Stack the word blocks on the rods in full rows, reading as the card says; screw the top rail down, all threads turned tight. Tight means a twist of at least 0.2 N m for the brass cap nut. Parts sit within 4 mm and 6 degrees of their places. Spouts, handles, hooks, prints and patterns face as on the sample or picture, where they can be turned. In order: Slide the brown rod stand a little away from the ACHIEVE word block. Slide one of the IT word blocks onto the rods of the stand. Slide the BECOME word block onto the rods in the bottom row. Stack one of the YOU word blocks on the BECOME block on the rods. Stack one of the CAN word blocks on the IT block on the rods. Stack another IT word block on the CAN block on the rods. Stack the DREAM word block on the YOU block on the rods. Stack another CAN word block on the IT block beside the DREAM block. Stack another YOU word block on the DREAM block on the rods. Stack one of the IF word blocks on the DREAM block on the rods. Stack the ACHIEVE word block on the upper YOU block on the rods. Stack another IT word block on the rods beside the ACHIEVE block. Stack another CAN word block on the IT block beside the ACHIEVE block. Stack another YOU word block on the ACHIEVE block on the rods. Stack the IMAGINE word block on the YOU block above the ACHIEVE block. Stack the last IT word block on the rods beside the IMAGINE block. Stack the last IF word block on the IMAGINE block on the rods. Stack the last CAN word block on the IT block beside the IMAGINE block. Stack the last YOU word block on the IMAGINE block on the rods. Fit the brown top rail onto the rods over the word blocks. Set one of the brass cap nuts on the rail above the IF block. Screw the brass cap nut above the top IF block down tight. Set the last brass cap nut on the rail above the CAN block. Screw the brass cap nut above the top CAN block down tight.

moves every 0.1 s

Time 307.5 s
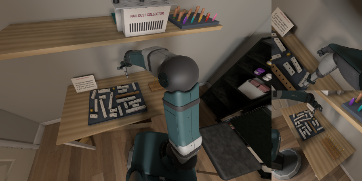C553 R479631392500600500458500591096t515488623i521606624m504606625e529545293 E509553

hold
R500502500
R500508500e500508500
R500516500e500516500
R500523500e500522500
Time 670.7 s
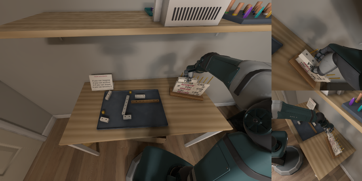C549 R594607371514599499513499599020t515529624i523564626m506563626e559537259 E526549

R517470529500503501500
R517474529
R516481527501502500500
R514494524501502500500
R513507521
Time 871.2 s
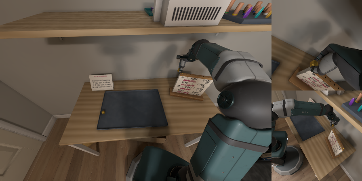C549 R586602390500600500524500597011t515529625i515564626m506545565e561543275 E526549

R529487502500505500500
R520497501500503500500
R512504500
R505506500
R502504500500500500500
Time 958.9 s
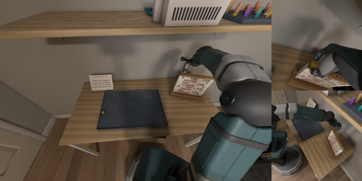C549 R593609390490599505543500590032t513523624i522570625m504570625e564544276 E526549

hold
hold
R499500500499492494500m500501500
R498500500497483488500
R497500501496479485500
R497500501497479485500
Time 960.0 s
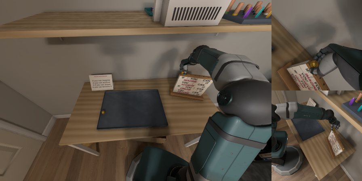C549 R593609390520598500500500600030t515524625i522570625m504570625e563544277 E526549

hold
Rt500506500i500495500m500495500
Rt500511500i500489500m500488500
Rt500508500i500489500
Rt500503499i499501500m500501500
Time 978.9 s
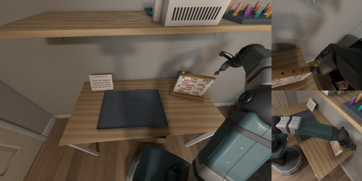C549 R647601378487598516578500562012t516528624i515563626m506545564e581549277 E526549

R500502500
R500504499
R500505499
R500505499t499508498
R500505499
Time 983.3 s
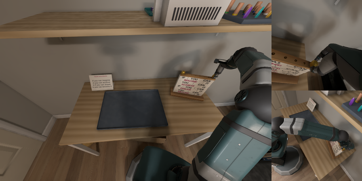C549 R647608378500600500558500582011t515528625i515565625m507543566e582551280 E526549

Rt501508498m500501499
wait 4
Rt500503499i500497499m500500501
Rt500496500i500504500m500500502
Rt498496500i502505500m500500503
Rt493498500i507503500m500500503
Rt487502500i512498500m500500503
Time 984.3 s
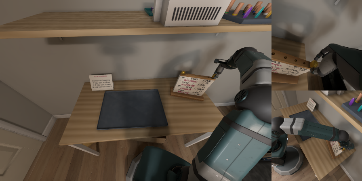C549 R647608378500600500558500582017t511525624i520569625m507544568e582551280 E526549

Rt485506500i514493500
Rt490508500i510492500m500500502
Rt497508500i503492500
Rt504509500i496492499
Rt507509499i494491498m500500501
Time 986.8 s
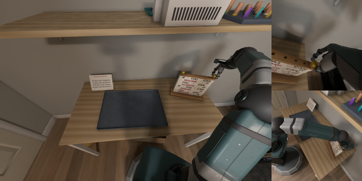C549 R647608378500600500558500582001t501536624i529558625m507544572e582551280 E526549

Rt507504500
Rt507503500i495496499
Rt508503499i495496498
Rt510503499i494497498
Rt511504498i493496497
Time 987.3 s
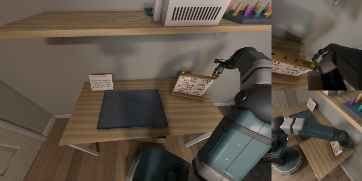C549 R647608378500600500558500582006t504532625i525561625m507544572e582551280 E526549

Rt512505498i493496498
Rt511506498i494495498
Rt510507498i496494498
Rt506500500i497501500
Rt504497500i498503500
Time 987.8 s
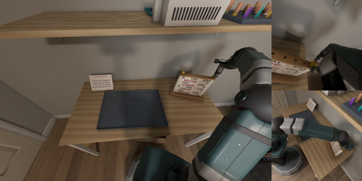C549 R647608378500600500558500582012t515528625i515565625m507544572e582551280 E526549

Rt503496500i499505500
Rt499497500i502504500
Rt491499500i508501500
Rt485503500i514497500
Rt484507500i515493500
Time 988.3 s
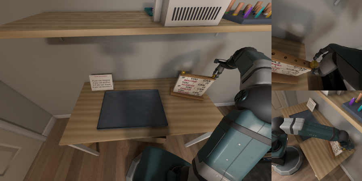C549 R647608378500600500558500582015t506526625i526567625m507544572e582551280 E526549

Rt490508500i509492500
Rt498509499i501492499
Rt505510499i496491498
Rt507509499i494491498
Rt507504500i496495499
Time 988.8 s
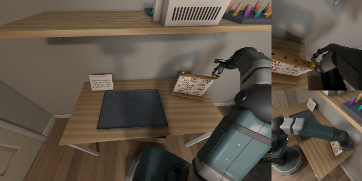C549 R647608378500600500558500582001t501536624i529558625m507544572e582551280 E526549

Rt507503500i496496499
Rt508503499i495497498
Rt509503499i494497498
Rt510503499i493497498
Rt511504498i493496498
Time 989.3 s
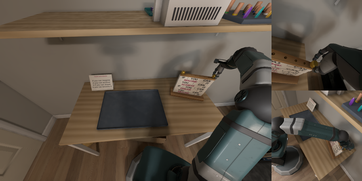C549 R647608378500600500558500582008t506531625i522563625m507544572e582551280 E526549

Rt511506498i493495498
Rt510507498
Rt509508498
Rt505499500i499502500
Rt503496500i499505500
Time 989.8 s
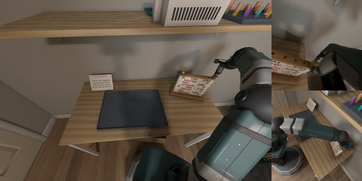C549 R647608378500600500558500582013t515527625i515566625m507544572e582551280 E526549

Rt501496500i499505500
Rt495498500i505503500
Rt487501500i511499500
Rt483506500i515494500
Rt487508500i512492500
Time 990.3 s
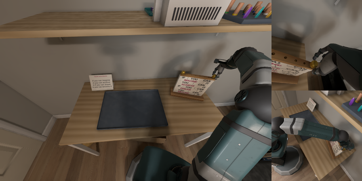C549 R647608378500600500558500582013t502527625i528566625m507544572e582551280 E526549

Rt495509500i505492500
Rt503509499i498491499
Rt507510499i495491498
Rt508505499
R500500500i496496499
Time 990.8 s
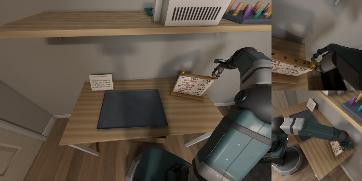C549 R647608378500600500558500582001t502535624i529558625m507544572e582551280 E526549

Rt507503499i495496498
Rt508503499i494497498
Rt510503499i494497498
Rt511504499i493497498
Rt512505499i493496498
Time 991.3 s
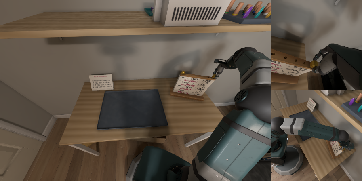C549 R647608378500600500558500582008t506531624i522563625m507544572e582551280 E526549

Rt511506498i494494498
Rt510508498
Rt506500500i498501500
Rt504497500i499504500
Rt502496500i499505500
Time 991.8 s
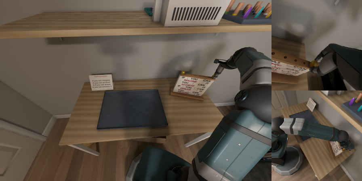C549 R647608378500600500558500582013t516527625i515566625m507544572e582551280 E526549

Rt497497500i502504500
Rt490500500i509500500
Rt484504500i514496500
Rt485508500i515492500
Rt492508500i508492500
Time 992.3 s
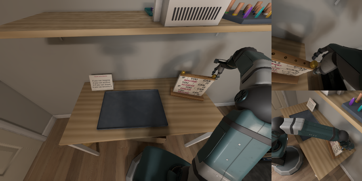C549 R647608378500600500558500582010t499529625i531564625m507544572e582551280 E526549

Rt500509499i500492499
Rt506510499i495491498
Rt507508499i495492498
Rt507504500i496495499
Rt507503500i496496499
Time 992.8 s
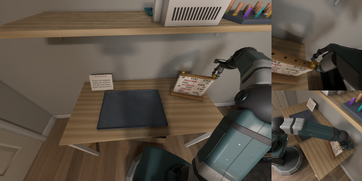C549 R647608378500600500558500582001t501535625i529559625m507544572e582551280 E526549

Rt508503499i495497498
Rt510503499i494497498
Rt511503499i493497498
Rt512504498i493496498
Rt511506498i493495498
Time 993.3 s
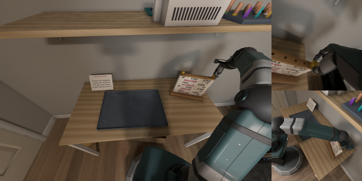C549 R647608378500600500558500582010t509529625i519564625m507544572e582551280 E526549

Rt510507498
Rt508508498
Rt504498500i498503500
Rt503496500i499506500
Rt500496500i500505500
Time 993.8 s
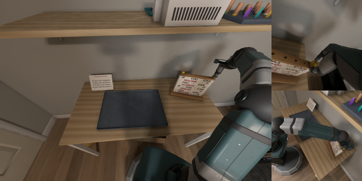C549 R647608378500600500558500582015t516526625i515568625m507544572e582551280 E526549

Rt493498500i506502500
Rt486502500i513497500
Rt484507500i516493500
Rt489509500i511492500
Rt497509499i503492499
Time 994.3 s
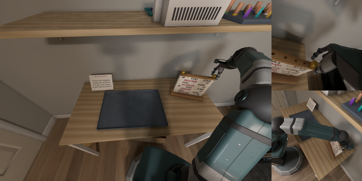C549 R647608378500600500558500582010t499529625i531563625m507544572e582551280 E526549

Rt504509499i496492499
Rt507509499i494491498
Rt507504500i496495499
Rt507503500i496496499
Rt508503499i496496498
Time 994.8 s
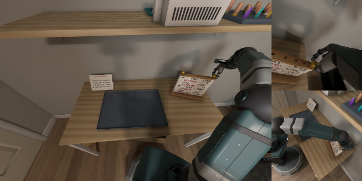C549 R647608378500600500558500582003t502534625i527559625m507544572e582551280 E526549

Rt509503499i495497498
Rt510503499i494497498
Rt511504499i493496498
Rt512505498i493495498
Rt511507498i494494498
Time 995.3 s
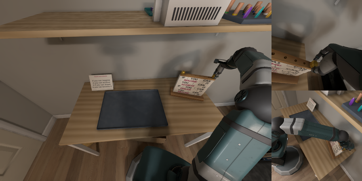C549 R647608378500600500558500582010t509529625i519564625m507544572e582551280 E526549

Rt509508498
Rt505499500i498502500
Rt504496500i499505500
Rt502496500i499505500
Rt496497500i503503500
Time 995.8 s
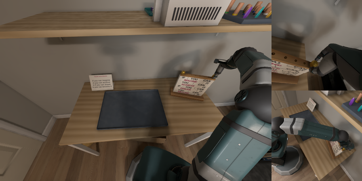C549 R647608378500600500558500582017t517525625i515569625m507544572e582551280 E526549

Rt488501500i510499500
Rt484505500i515495500
Rt486508500i514493500
Rt494509499i507492499
Rt501509499i499492499
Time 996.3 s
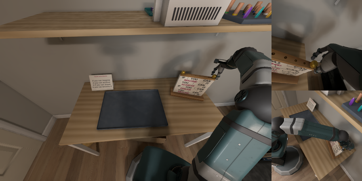C549 R647608378500600500558500582005t499533625i532561625m507544572e582551280 E526549

Rt507510499i495491498
Rt508505500i495493499
Ri496495499
Rt507503500i496496499
Rt508503499i495497498
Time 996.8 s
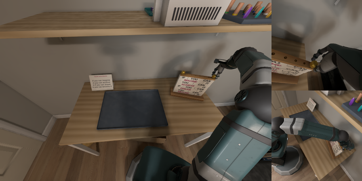C549 R647608378500600500558500582003t502534625i528559625m507544572e582551280 E526549

Rt510503499i494497498
Rt511503499i493497498
Rt512505498i493496498
Rt511506498i493495498
Rt510507498
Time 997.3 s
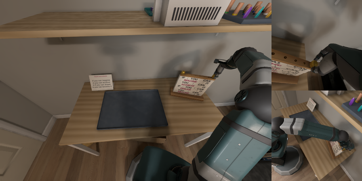C549 R647608378500600500558500582011t512529625i517564625m507544572e582551280 E526549

Rt506500500i497501500
Rt504497500i499503500
Rt503496500i499505500
Rt499497500i501504500
Rt491499500i507501500
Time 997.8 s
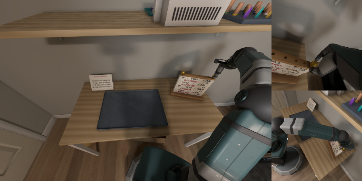C549 R647608378500600500558500582017t516525625i516569625m507544572e582551280 E526549

Rt485503500i514497500
Rt484507500i515493500
Rt490509500i510492500
Rt499509499i502492499
Rt505510499i496491498
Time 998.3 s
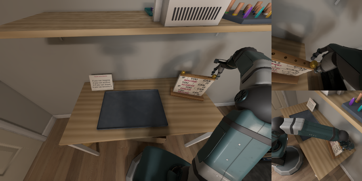C549 R647608378500600500558500582003t500534625i531560625m507544572e582551280 E526549

Rt507509499i494491498
Rt507504500i496495499
R500500500t507503500i496496499
Rt508503499i495497498
Rt509503499i494497498
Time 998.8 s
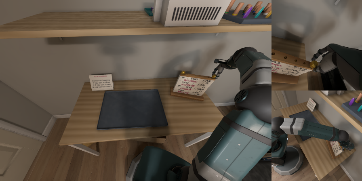C549 R647608378500600500558500582004t503533625i526560625m507544572e582551280 E526549

Rt510503499i493497498
Rt511504498i493496498
Rt511506498i493495498
Rt510507498
Rt509508498
